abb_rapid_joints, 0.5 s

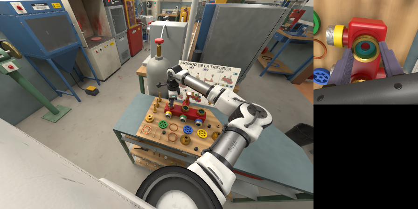R joints 33 93 -88 99 -87 92 -49, 740 144 103, 0 -1 -100, 91 41 0, 43. Torso joints 633. Base. Camera 244 32 605, 63 28 -72, 40 -92 0
MoveAbsJ [33.2,93.3,-87.9,99.0,-86.9,91.9,-48.6], vmax, fine, tool0;
g_MoveTo 42.7;
Set_torso [633.1];
Set_base [0.0,0.0,0.0];

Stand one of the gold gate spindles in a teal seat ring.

MoveAbsJ [22.6,95.0,-87.4,91.4,-85.4,92.9,-45.5], vmax, fine, tool0;
g_MoveTo 30.7;
Set_base [-0.1,-0.3,0.0];
